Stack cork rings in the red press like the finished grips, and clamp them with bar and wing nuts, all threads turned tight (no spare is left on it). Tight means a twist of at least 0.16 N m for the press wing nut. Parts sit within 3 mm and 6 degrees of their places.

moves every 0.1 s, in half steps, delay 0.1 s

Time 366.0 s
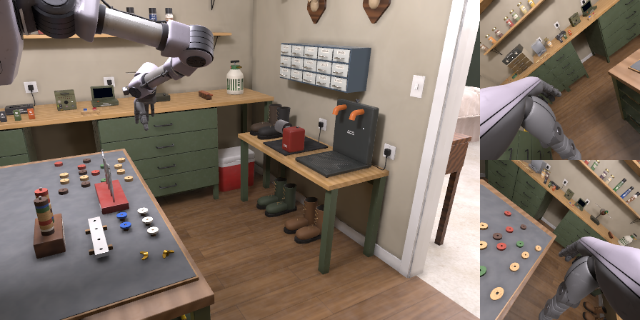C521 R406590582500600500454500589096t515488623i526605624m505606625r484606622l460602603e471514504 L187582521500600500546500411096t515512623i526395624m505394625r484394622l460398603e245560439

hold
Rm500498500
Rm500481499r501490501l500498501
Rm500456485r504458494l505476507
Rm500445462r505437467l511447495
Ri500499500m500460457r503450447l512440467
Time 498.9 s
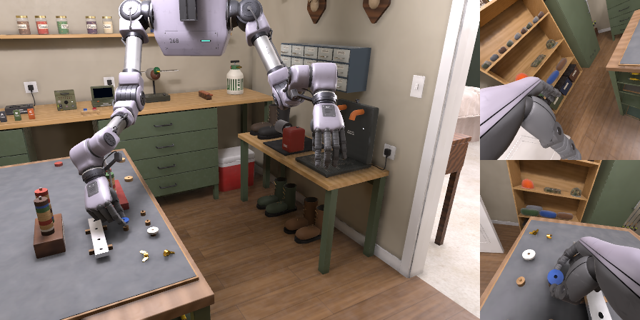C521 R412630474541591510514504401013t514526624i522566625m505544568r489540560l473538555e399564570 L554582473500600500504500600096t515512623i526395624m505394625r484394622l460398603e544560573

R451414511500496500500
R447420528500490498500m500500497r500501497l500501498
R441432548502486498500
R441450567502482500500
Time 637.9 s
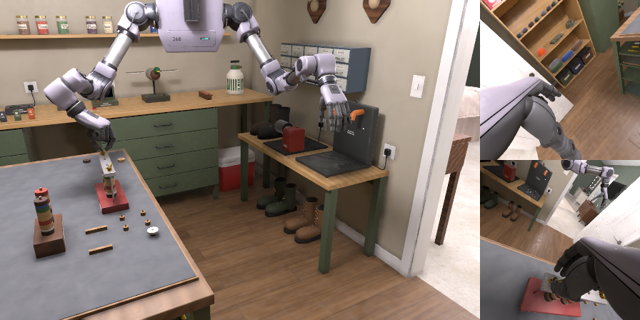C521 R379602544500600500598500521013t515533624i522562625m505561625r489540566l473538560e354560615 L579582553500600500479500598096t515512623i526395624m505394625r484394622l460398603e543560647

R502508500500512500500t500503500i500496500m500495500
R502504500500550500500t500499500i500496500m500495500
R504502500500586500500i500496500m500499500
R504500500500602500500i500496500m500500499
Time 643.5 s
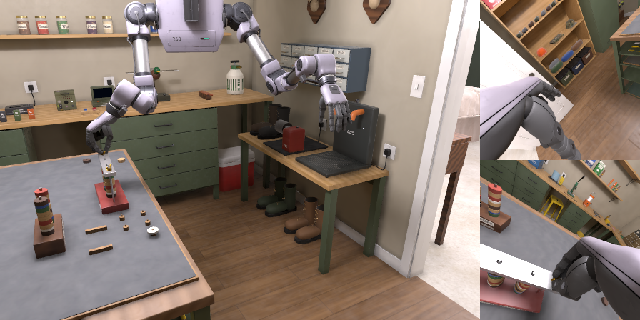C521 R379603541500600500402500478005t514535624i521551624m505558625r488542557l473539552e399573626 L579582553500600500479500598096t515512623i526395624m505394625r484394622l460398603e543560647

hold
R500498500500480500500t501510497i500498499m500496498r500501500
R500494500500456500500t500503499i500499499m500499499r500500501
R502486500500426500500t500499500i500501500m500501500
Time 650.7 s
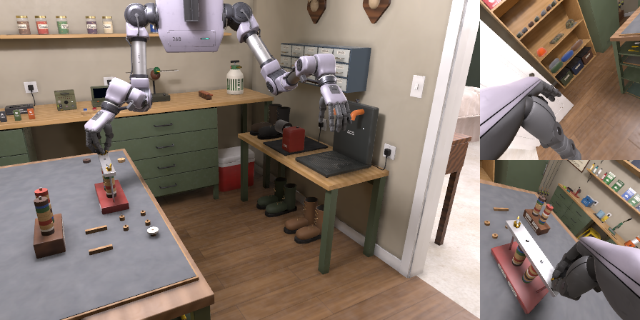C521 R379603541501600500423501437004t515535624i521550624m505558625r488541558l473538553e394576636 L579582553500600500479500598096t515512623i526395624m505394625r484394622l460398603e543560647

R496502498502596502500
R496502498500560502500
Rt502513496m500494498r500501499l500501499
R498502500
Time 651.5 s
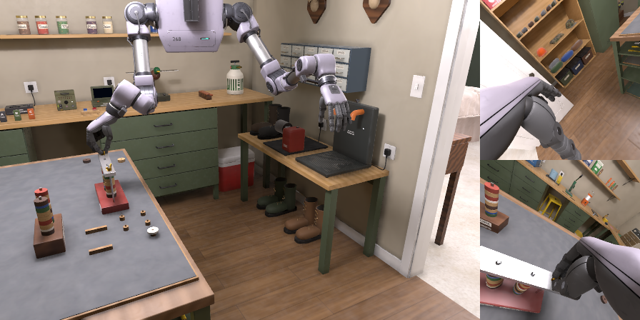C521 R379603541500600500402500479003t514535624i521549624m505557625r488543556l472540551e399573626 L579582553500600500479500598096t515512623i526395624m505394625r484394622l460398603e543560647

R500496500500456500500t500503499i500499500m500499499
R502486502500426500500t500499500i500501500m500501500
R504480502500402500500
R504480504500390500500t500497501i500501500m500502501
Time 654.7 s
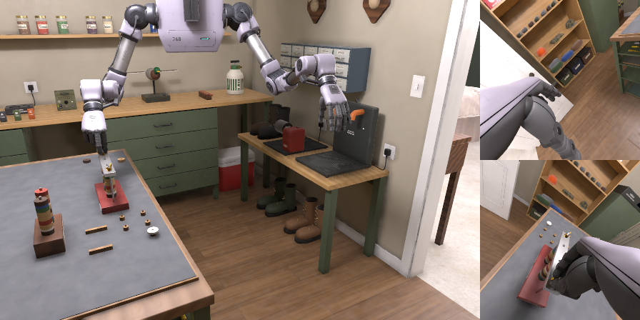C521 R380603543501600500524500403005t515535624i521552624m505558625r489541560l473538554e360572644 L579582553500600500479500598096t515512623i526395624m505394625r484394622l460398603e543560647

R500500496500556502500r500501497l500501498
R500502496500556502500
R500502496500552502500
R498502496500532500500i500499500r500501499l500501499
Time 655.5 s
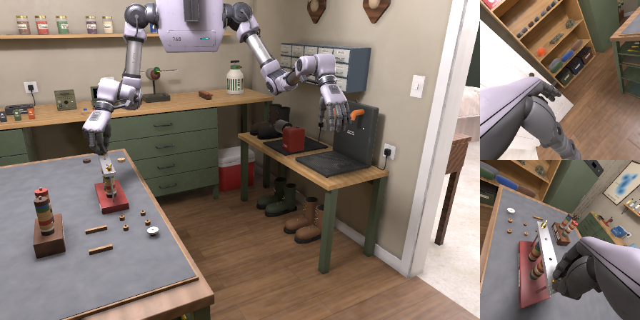C521 R380603542500600500478500402005t512534624i521550623m505559625r488542556l472540551e377577644 L579582553500600500479500598096t515512623i526395624m505394625r484394622l460398603e543560647

R498502498500502500500
R498502498500518500500
R498502498502534500500t506515495i500501500
R498502496502538502500
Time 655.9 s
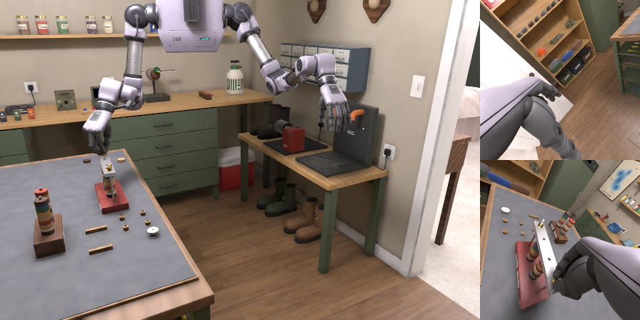C521 R380603542501600500466500406005t512534624i521550623m505559625r488542556l472540551e381577643 L579582553500600500479500598096t515512623i526395624m505394625r484394622l460398603e543560647

R498502498500534502500
R498502498500522500500
hold
Rt508516495i500497499m500491496
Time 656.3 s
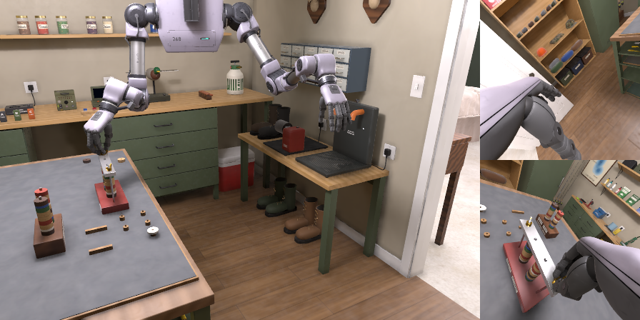C521 R380603541501600500451500413007t511533624i521550623m505560625r488542556l472540551e386577641 L579582553500600500479500598096t515512623i526395624m505394625r484394622l460398603e543560647

hold
R498502500500502502500
R498502500502516502500t509516495i500500501
R498502498502530500500
R498502498500524500500
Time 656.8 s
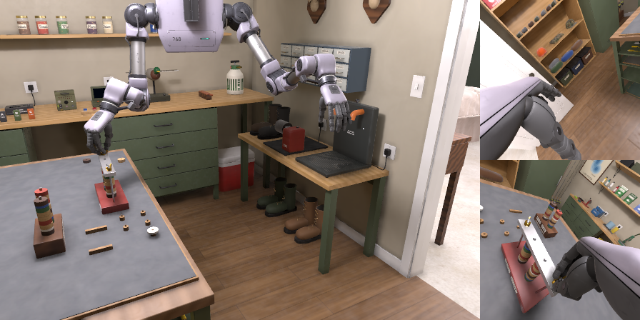C521 R380603541500600500444500417006t512533624i521549623m505560625r488542556l472540551e389577640 L579582553500600500479500598096t515512623i526395624m505394625r484394622l460398603e543560647

R498502500
hold
Rt511517495
R498502500502500500500t508513497m500493497
R498502500502486500500t503504499m500498499
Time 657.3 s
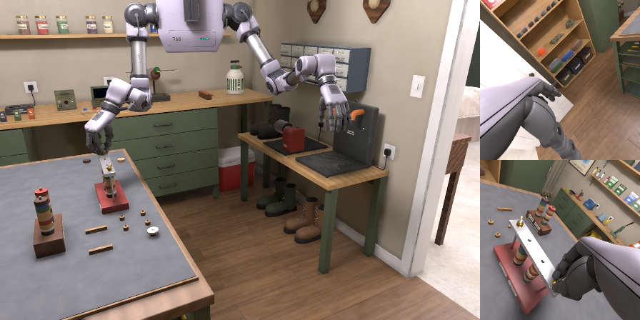C521 R380603541500600500439500421006t511533624i521548623m505560626r488542556l472540551e390577640 L579582553500600500479500598096t515512623i526395624m505394625r484394622l460398603e543560647

R498500502500470500500t500499500m500501500
R498498502500464500500i500501500
R500494502500462500500t500499500i500502500
R500486502500462500500t500499500m500501500
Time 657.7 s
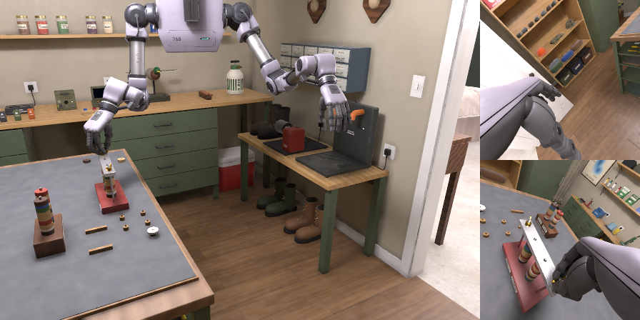C521 R380603542500600500457500410008t511532624i521549624m505561626r488542556l472540551e383577642 L579582553500600500479500598096t515512623i526395624m505394625r484394622l460398603e543560647

R500478502500466500500t500497500i500505501m500503500r500499501l500499501
R500466500500472500500t502494500i501514501m500506500r500499505l500499504
R502458502500480500500t503500500i501509501m500501500r500498506l501497505
R502446504500490498500t503499500i501509501m500502500r500498506l501498506
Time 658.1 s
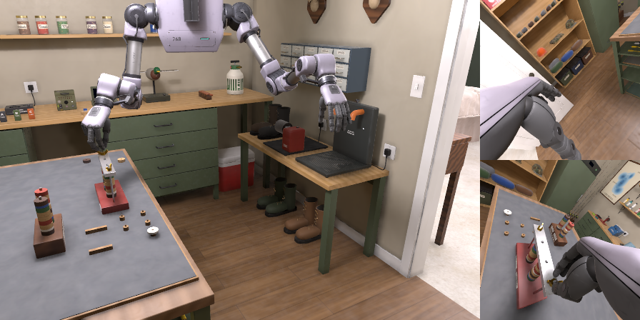C521 R380597542499600500479500402019t512528624i521558624m505565626r488541559l473539553e376576642 L579582553500600500479500598096t515512623i526395624m505394625r484394622l460398603e543560647

R505438514t502496500i501508501m500505500r500499505l500499505
R518436538t501492500i501510501m500509500
R533442563t501491500i501510500m500509500
R533454569m500505500r500500501
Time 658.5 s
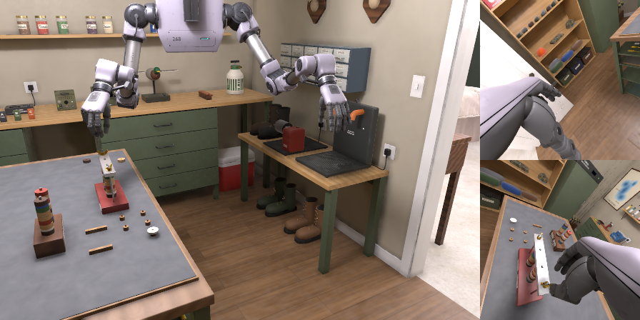C521 R383584548500600499482499402032t515523624i522569626m505572626r489540565l473538559e379577642 L579582553500600500479500598096t515512623i526395624m505394625r484394622l460398603e543560647

R526466558t500498500m500501500
R515480533
hold
R500500500
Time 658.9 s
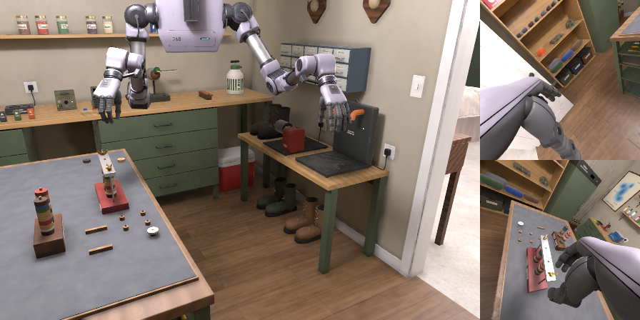C521 R387577558500600499482500402040t515519624i523574625m505574626r489540566l473538559e387578646 L579582553500600500479500598096t515512623i526395624m505394625r484394622l460398603e543560647

hold
hold
hold
hold
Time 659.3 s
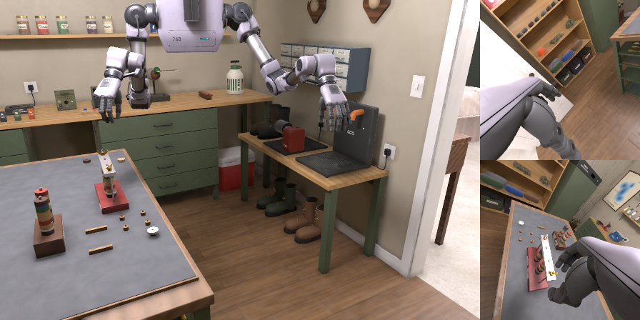C521 R387577558500600500482500402040t515520624i523574625m505574626r489540566l473538559e387578646 L579582553500600500479500598096t515512623i526395624m505394625r484394622l460398603e543560647

hold
hold
hold
hold
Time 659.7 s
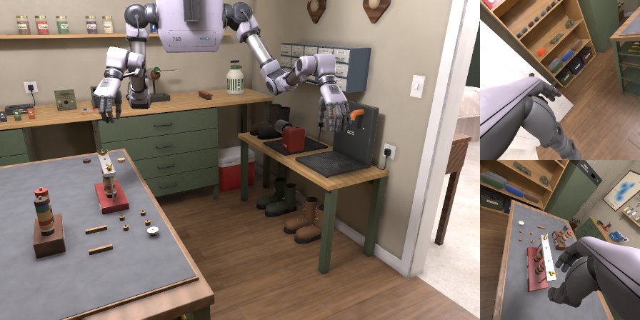C521 R387577558500600500482500402040t515520624i523574625m505574626r489540566l473538559e387578646 L579582553500600500479500598096t515512623i526395624m505394625r484394622l460398603e543560647

hold
hold
hold
hold
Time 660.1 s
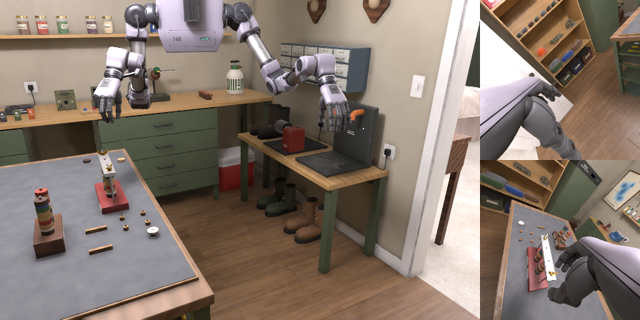C521 R387577558500600500482500402040t515520624i523574625m505574626r489540566l473538559e387578646 L579582553500600500479500598096t515512623i526395624m505394625r484394622l460398603e543560647

done
